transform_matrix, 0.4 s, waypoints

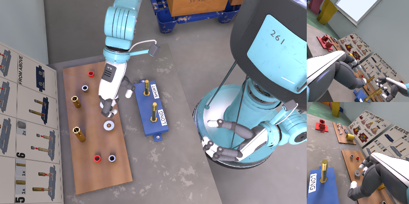R 561 -211 79, -6 23 -97, 97 24 -1, 28, tips 16 16 108, 16 75 108, 6 44 74. L 459 9 123, 43 -90 0, -90 -43 0, 31, tips 15 -23 124, 21 -70 125, 4 -70 125. Base. Camera 722 67 720, -32 -32 -89, -74 68 3
right matrix: -0.227 0.972 -0.062 0.561 0.944 0.235 0.232 -0.211 0.240 -0.006 -0.971 0.079; gripper: 0.028; thumb: 0.016 0.016 0.108; index: 0.016 0.075 0.108; middle: 0.006 0.044 0.074
left matrix: 0.000 -0.904 0.427 0.459 -0.003 -0.427 -0.904 0.009 1.000 -0.002 -0.003 0.123; gripper: 0.031; thumb: 0.015 -0.023 0.124; index: 0.021 -0.070 0.125; middle: 0.004 -0.070 0.125
base: 0.000 0.000 0.000

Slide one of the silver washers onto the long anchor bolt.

right matrix: -0.217 0.973 -0.083 0.613 0.900 0.232 0.369 -0.208 0.379 0.006 -0.926 0.036; gripper: 0.023; thumb: 0.016 0.019 0.106; index: 0.017 0.072 0.107; middle: 0.007 0.044 0.074
left matrix: -0.001 -0.905 0.426 0.459 -0.003 -0.426 -0.905 0.009 1.000 -0.002 -0.002 0.123; gripper: 0.032; thumb: 0.015 -0.024 0.124; index: 0.021 -0.069 0.126
